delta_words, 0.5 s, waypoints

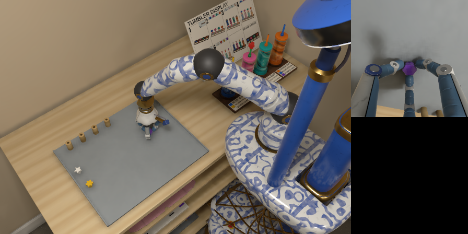R -135 1203 869, 0 100 0, -87 -1 -50, 28, tips 0 -21 147, 19 11 147, -20 11 146. Base. Camera 2084, -1 79 62, 100 2 0

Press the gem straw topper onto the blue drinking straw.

R right 0 close 22t500517494i481489491m519489492
